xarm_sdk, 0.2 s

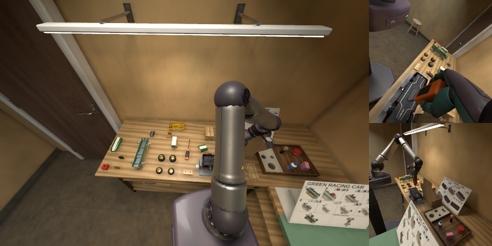R 360 -211 292, -1 -2 -100, 21 98 -2, 36, tips 19 20 124, 20 71 126, 4 70 125, -12 66 122, -28 103 103. Base. Camera 21 141 926, 67 -10 -73, -15 -99 0
arm.set_servo_cartesian([360.1, -211.4, 291.7, -178.9, -0.1, 168.1])
arm.set_gripper_position(316)
arm.move_thumb(18.7, 19.9, 124.3)
arm.move_index(20.4, 70.9, 125.6)
arm.move_middle(3.5, 70.3, 124.8)
arm.move_ring(-12.5, 65.8, 121.8)
arm.move_little(-28.0, 103.0, 103.0)
base.move(0.0, 0.0, 0.0)

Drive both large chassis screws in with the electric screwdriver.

arm.set_servo_cartesian([373.5, -155.4, 290.2, -179.3, -0.2, 156.6])
arm.set_gripper_position(185)
arm.move_thumb(14.7, 51.9, 114.3)
arm.move_index(20.0, 50.3, 119.6)
arm.move_middle(4.1, 61.2, 121.5)
arm.move_ring(-11.5, 59.8, 119.8)
arm.move_little(-27.8, 103.0, 103.0)
base.move(-0.2, 0.0, 0.0)
